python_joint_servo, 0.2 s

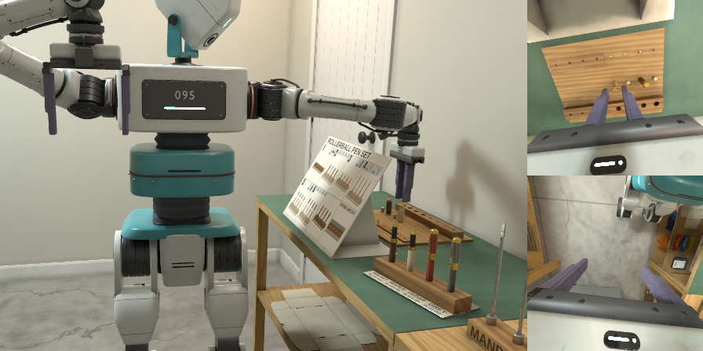R joints 126 49 -90 113 -57 105 -112, 350 -200 351, 0 0 -100, 0 100 0, 128. L joints 85 56 99 89 -87 -86 -52, -30 694 95, 0 0 -100, -100 -7 0, 31. Torso joints 390. Base. Camera 1437 -65 486, -96 20 -21, 20 98 3
right.servo_j([2.197, 0.851, -1.575, 1.968, -0.996, 1.826, -1.950])
right.gripper.move(0.128)
left.servo_j([1.479, 0.977, 1.722, 1.562, -1.520, -1.498, -0.904])
left.gripper.move(0.031)
torso.move(0.390)
base.move(0.000, 0.000, 0.000)

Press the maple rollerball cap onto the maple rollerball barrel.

left.servo_j([1.476, 0.971, 1.731, 1.568, -1.517, -1.486, -0.904])
